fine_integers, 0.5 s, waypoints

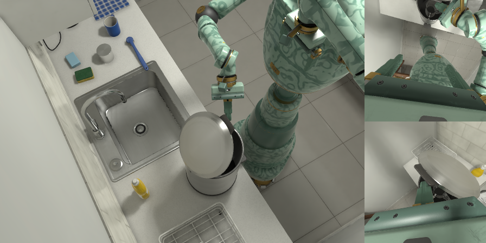R 443 118 525, 31 66 -69, 89 -46 -4, 0. L 249 139 809, 0 0 -100, 0 -100 0, 110. Camera 776 520 1678, -14 -37 -92, -87 48 -6
44280,11783,52454,-21840,-13000,-9107,0,24867,13920,80932,31409,13,-7,11000

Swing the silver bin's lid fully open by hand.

54554,12895,58957,-23012,-12735,-13040,0,24876,14020,80922,31402,8,-6,11000
